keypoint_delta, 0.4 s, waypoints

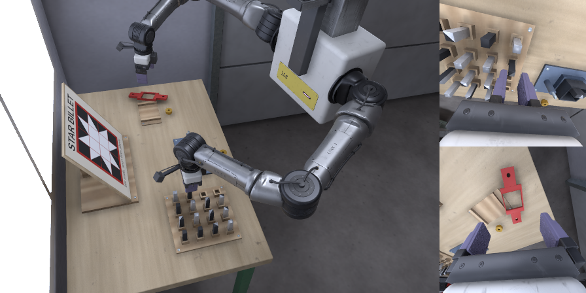R -237 895 1178, 0 100 0, 11 0 99, 94. L -31 941 672, 0 100 1, -28 -1 96, 23. Camera 1034, 5 75 66, 100 -7 0

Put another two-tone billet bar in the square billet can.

R499500501501500500501499500 L500518498499501500499501500
